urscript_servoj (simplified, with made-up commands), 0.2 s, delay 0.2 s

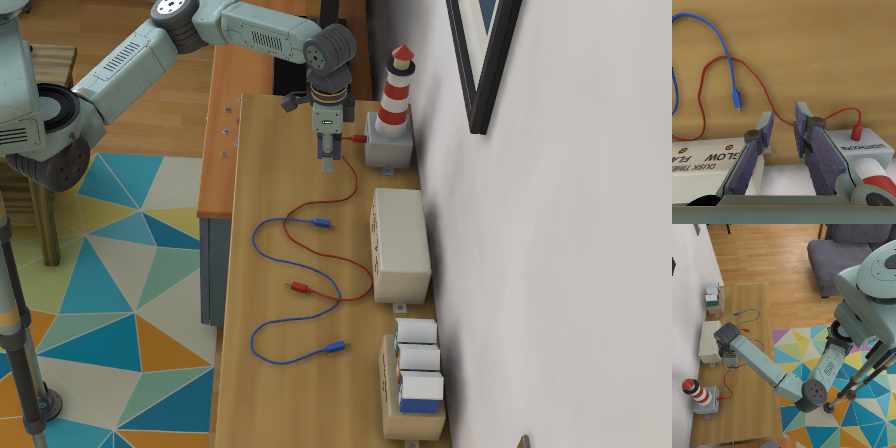R joints -40 107 72 95 74 103 142, 724 -99 95, 7 -3 -100, 38 92 0, 27. Torso joints 578. Base. Camera 208 -1338 1287, 28 64 -71, 94 -32 9
servoj([-0.6900, 1.8592, 1.2487, 1.6621, 1.2935, 1.7898, 2.4836])
rq_move(198)
set_torso([0.578])
set_base([0.000, 0.000, 0.0000])

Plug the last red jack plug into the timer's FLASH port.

servoj([-0.4760, 1.8914, 1.2934, 1.6137, 1.1988, 1.8546, 2.3988])
set_base([0.000, 0.000, -0.0001])
